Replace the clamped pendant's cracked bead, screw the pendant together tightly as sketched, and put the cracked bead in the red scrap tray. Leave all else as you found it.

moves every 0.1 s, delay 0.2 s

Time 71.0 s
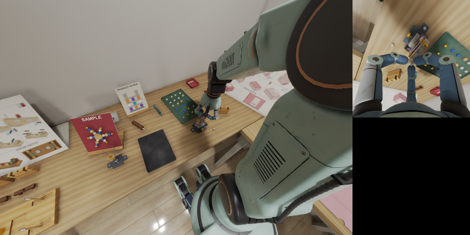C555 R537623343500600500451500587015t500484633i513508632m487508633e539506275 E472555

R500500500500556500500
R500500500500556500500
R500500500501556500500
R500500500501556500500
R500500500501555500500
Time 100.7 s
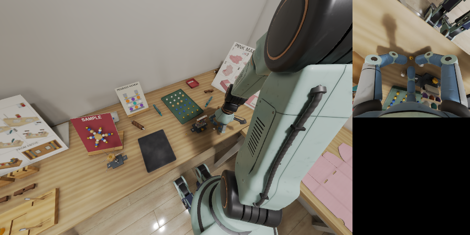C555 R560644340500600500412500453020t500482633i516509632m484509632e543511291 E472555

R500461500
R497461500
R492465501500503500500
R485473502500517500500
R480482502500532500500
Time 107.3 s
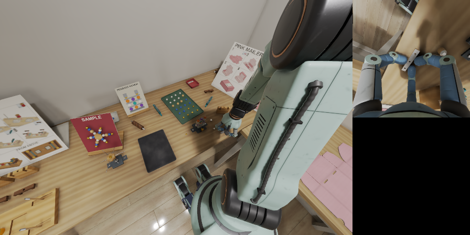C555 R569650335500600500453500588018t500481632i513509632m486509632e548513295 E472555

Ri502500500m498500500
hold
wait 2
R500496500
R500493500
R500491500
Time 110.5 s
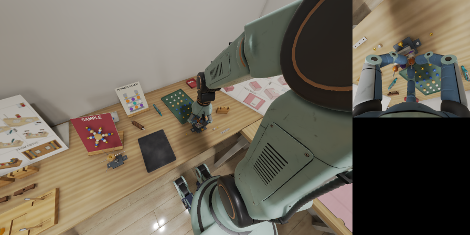C555 R528630338500600500415500553020t500482633i516509633m484509632e538506276 E472555

Rt500505500i495497500m504498500
hold
Rt500505500m504498500
Rt500504500i495497500m504498500
Rt500499500i499500499m502499500
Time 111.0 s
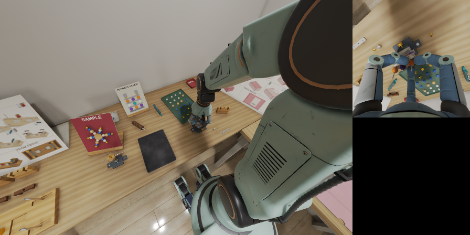C555 R528630338500600500415500553012t500487633i512507633m488507633e538506276 E472555

Rt500504497i493496495m506496496
Rt500509493i487492489m512493490
Rt500513491i483490485m517491485
Rt500508495i488493491m512494491
Rt500507495m511494492
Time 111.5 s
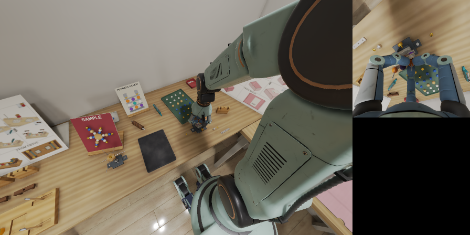C555 R528630338500600500415500553007t500488632i510506632m489506632e538506276 E472555

Ri489494492
hold
hold
R500496500
R500492500
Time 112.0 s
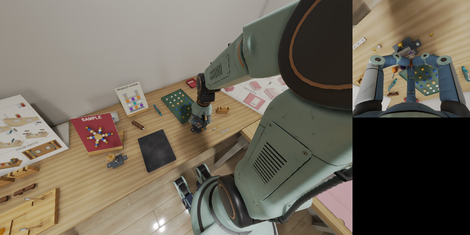C555 R528630338500600500415500553007t500488631i510506632m489506631e538506276 E472555

R501489500
R501488500
R500488500i488493491m512494491
R500488500t500509494i486492489m513493490
R500487500t500508495i488493490m512494491
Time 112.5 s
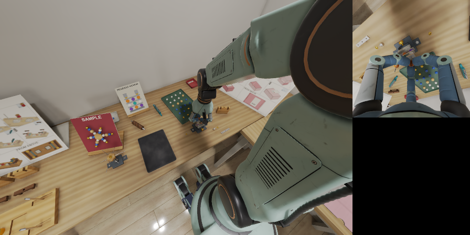C555 R528624338500600500415500553007t500488631i510506632m489506631e539505272 E472555

R501487501t500507496i489494492m511495492
R505490505
R510492509t500507495
R515495514
R520498519
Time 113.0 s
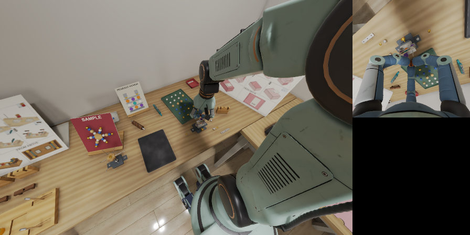C555 R530618340500600500415500553007t500488632i510506632m489506631e539505269 E472555

R526500524
R530501528
R530504528
R528508526t500508494i488493490m512493490
R521519519t500509494i486492489m514492489
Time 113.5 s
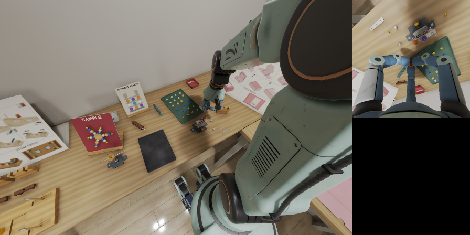C555 R544618353499600500415500553007t500488631i510506632m489506631e539507280 E472555

R513530512t500511492i485491487m515492487
R505536505
R501538501
R500536500t500510493
R500531500
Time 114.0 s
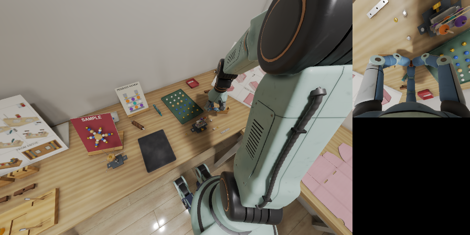C555 R550632359500600500415500553007t500489631i509506632m489505631e541512292 E472555

R500525499
R499520499500499500500t500507496i490493492m511495492
R499515500
R500512500
R500510500
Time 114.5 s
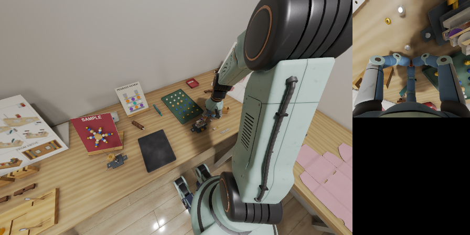C555 R550647359500600500415500553007t500488632i510506632m489505631e542518303 E472555

R500508500
hold
hold
Rt500508494i488492491m513494491
Rt500510493i487491489m514493489
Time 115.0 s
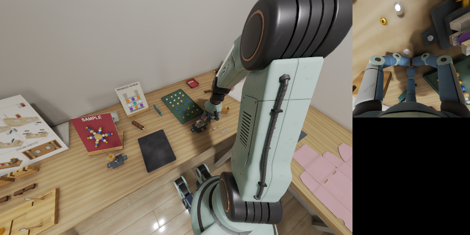C555 R550650359500600500415500553007t500488631i510506632m489505631e542519306 E472555

Ri485490488m516492488
Rt500510493
Rt500508495i489492491m512494491
Rt500503498i496497497m504498497
Rt500499500i501500500m499500500
Rt500497500i502502500m497502500
Rt500496500i503502500m497502500
hold
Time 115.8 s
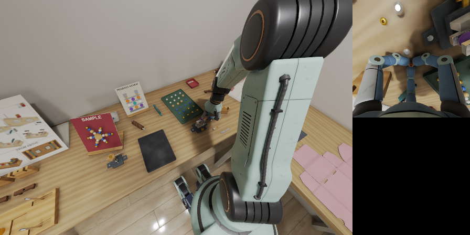C555 R550650359500600500415500553011t500487631i511506632m488506631e542519306 E472555

hold
Ri502501500
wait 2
R500496500t500499501m499501501
R500492500i501500501
R500489500t500499501
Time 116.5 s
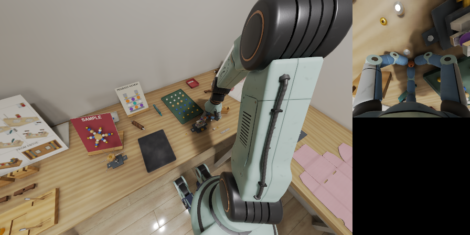C555 R550650358500600500415500553017t500484632i514509632m485508632e542519305 E472555

R500487500
R500482500t500499500
R500477500
R500469500
R500463500
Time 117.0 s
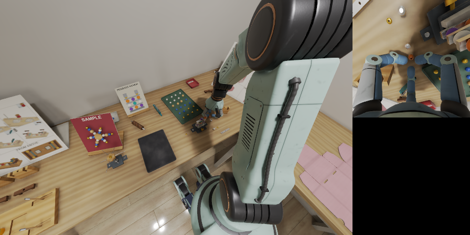C555 R550641358500600500415500552019t500482632i515509633m485508632e542515299 E472555

R499462498
R497464496500498500500
R492472491500488500500
R488480486499475500500
R485489481499464500500
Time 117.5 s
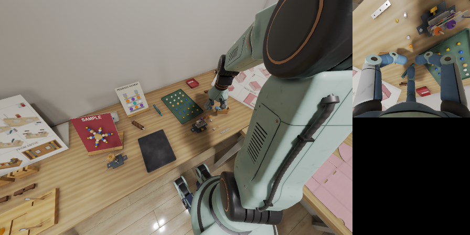C555 R548622356500600501411500546019t500482632i515509633m485508632e540509285 E472555

R483495480499458500500
R483498479500455500500
R484501480500457500500
R487506484499466500500
R491511490499477500500
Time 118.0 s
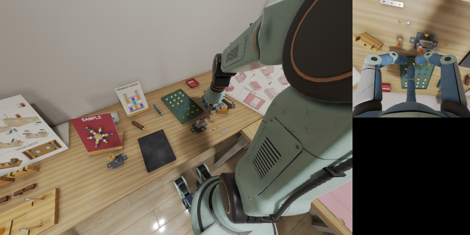C555 R540619346500600501404500473019t500482632i515509633m485508632e539506274 E472555

R496513495500488500500
R499514498
R500515499
R500514500
R500511500
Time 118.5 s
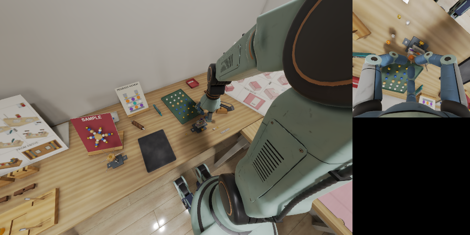C555 R537626343500600500412501453019t500482632i515509633m485508632e539507277 E472555

R500508500t500505500i496498500m504498500
hold
Ri495498500m504498500
Rt500504500i495497500m504498500
R500500500t500499500i499499500m501500500
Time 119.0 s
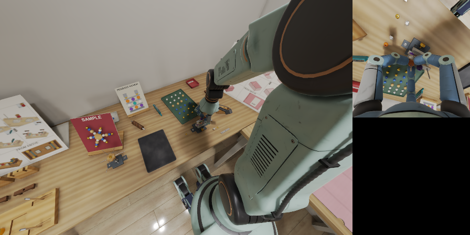C555 R537630343500600500412500453011t500486632i512507633m488507633e539507279 E472555

Rt500504497i494496495m507496495
Rt500509493i487493488m513493489
Rt500513491i483491485m517490485
Rt500511492i485491487m516491487
hold
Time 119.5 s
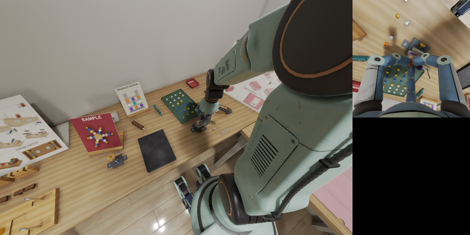C555 R537630343500600500412500453007t500488631i509506631m490506631e539507279 E472555

Rt500510493m515492488
hold
hold
R500496500
R500492500
R500489500
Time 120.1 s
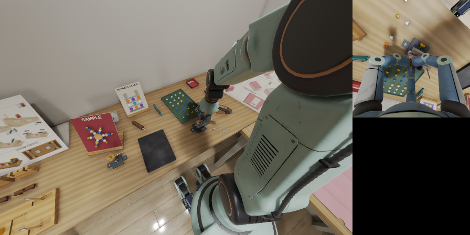C555 R537629343500600500412500453007t500489631i509506631m490506631e539507279 E472555

R500488500
R500487500
R500487500
R500488500
R501488501499501500500
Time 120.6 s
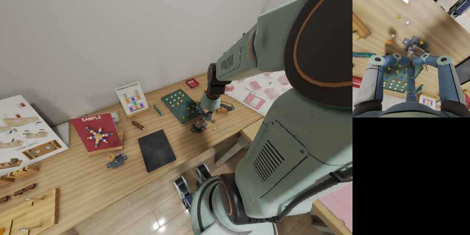C555 R537623343500600500412501453007t500489631i509506631m490506631e539506274 E472555

R507489503500507500500
R513492505500514500500
R521495508500523500500
R528499510500530500500
R534502512500533500500
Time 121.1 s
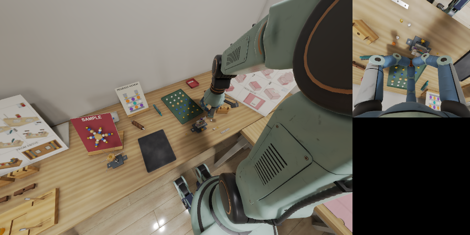C555 R543618345500600500404500472007t500489631i509506631m490506631e539506273 E472555

R535505513500532500500
R530517511500523500500
R521529508500513499500
R510537504500506499500
R503539501
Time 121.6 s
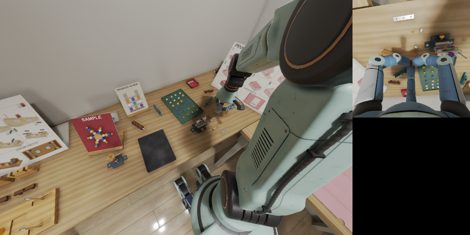C555 R559625351500600499402500519007t500489631i509506631m490506631e542509285 E472555

R500538499
R499533499
R500526500
R500521500
R500516499
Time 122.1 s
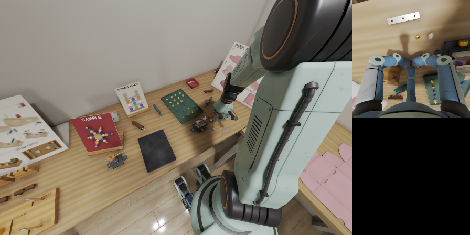C555 R560644351500600499402500521007t500489631i509506631m490506631e544514297 E472555

R500512500
R500510500
R500508500
hold
R499501500
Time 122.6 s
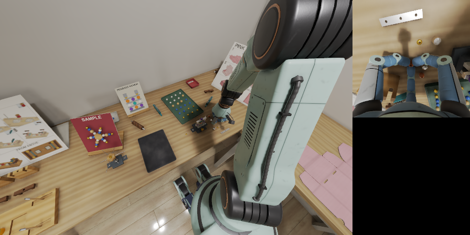C555 R560650351500600500402500521007t500489631i509506631m490506631e545517303 E472555

hold
R500501500
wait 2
Rt500508495i489493492m512493491
Rt500503498i496497497m504498497
Rt500499500i501500500m499500500
Rt500497500i502501500m498501500
